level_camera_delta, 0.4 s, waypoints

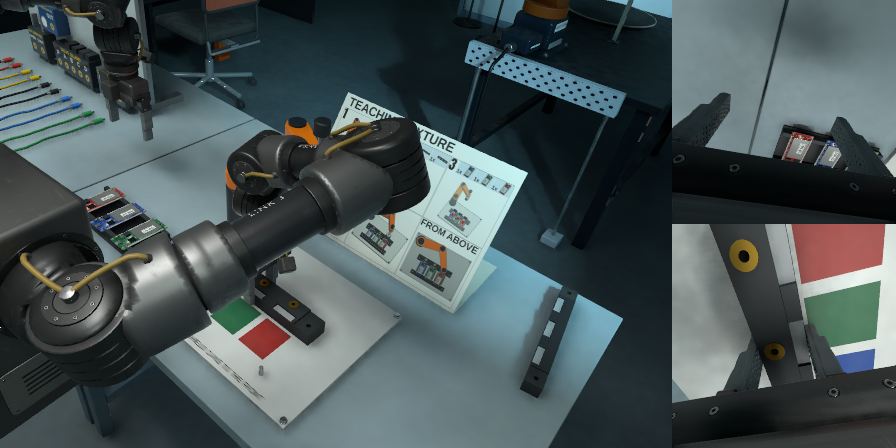R -69 742 719, 0 100 0, -65 0 -76, 44. L -406 636 1106, 0 100 0, 80 0 -60, 110. Base. Camera 758, 6 62 78, 100 -10 0

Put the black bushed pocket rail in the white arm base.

R500502500500500500518 L500500500 B500500500
